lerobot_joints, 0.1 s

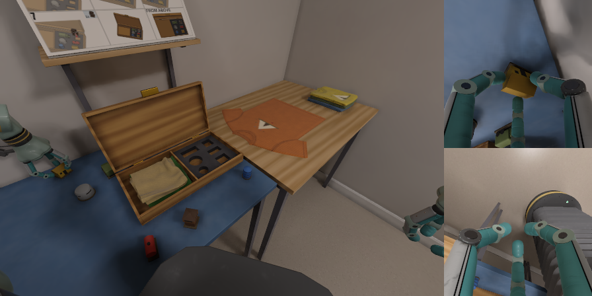R joints 106 70 -89 127 -119 123 45, 361 -332 161, 0 0 -100, -87 50 0, 23, tips 0 -20 147, 17 9 146, -17 9 146. L joints 88 80 -95 48 -107 92 -4, 394 740 38, 16 -1 -99, 55 83 8, 42, tips 0 28 147, 25 -14 147, -25 -15 147. Torso joints 260. Base. Head 15 40. Camera 106 23 526, 74 20 -64, 26 -97 0
{"right_j1.pos": 105.6, "right_j2.pos": 70.0, "right_j3.pos": -89.1, "right_j4.pos": 126.7, "right_j5.pos": -118.8, "right_j6.pos": 122.6, "right_j7.pos": 45.1, "right_grip.pos": 16, "right_thumb_x.pos": 0.0, "right_thumb_y.pos": -19.6, "right_thumb_z.pos": 146.6, "right_index_x.pos": 16.7, "right_index_y.pos": 9.3, "right_index_z.pos": 146.2, "right_middle_x.pos": -16.9, "right_middle_y.pos": 9.4, "right_middle_z.pos": 146.2, "left_j1.pos": 88.0, "left_j2.pos": 79.8, "left_j3.pos": -95.4, "left_j4.pos": 48.2, "left_j5.pos": -107.0, "left_j6.pos": 91.5, "left_j7.pos": -4.0, "left_grip.pos": 29, "left_thumb_x.pos": 0.0, "left_thumb_y.pos": 28.5, "left_thumb_z.pos": 147.2, "left_index_x.pos": 25.2, "left_index_y.pos": -14.4, "left_index_z.pos": 147.3, "left_middle_x.pos": -25.2, "left_middle_y.pos": -14.8, "left_middle_z.pos": 147.3, "t1.pos": 260.4, "forward.pos": 0.0, "left.pos": 0.0, "turn_left.pos": 0.0, "pan.pos": 14.9, "tilt.pos": 39.9}

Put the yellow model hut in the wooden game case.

{"right_j1.pos": 105.6, "right_j2.pos": 70.0, "right_j3.pos": -89.1, "right_j4.pos": 126.7, "right_j5.pos": -118.8, "right_j6.pos": 122.7, "right_j7.pos": 45.2, "right_grip.pos": 16, "right_thumb_x.pos": 0.0, "right_thumb_y.pos": -19.5, "right_thumb_z.pos": 146.6, "right_index_x.pos": 16.8, "right_index_y.pos": 9.5, "right_index_z.pos": 146.2, "right_middle_x.pos": -17.5, "right_middle_y.pos": 10.0, "right_middle_z.pos": 146.0, "left_j1.pos": 87.1, "left_j2.pos": 79.5, "left_j3.pos": -95.4, "left_j4.pos": 47.7, "left_j5.pos": -106.1, "left_j6.pos": 90.7, "left_j7.pos": -3.9, "left_grip.pos": 15, "left_thumb_x.pos": 0.0, "left_thumb_y.pos": 21.7, "left_thumb_z.pos": 145.8, "left_index_x.pos": 18.3, "left_index_y.pos": -10.5, "left_index_z.pos": 145.8, "left_middle_x.pos": -18.0, "left_middle_y.pos": -10.3, "left_middle_z.pos": 146.6, "t1.pos": 260.4, "forward.pos": 0.0, "left.pos": 0.0, "turn_left.pos": 0.0, "pan.pos": 14.9, "tilt.pos": 39.9}
